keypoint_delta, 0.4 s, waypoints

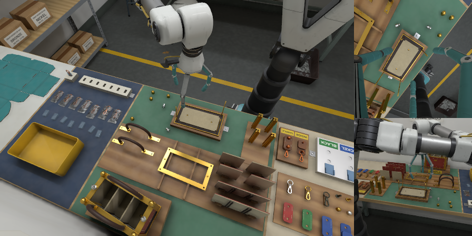R 20 574 459, -4 100 5, 29 -3 96, 110, tips 0 -61 200, 52 30 200, -53 31 200. Base. Camera 740, -3 86 52, 100 4 0

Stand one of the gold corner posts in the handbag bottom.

R539505481541501520463501476t500516500i488493500m513492500 B500500500
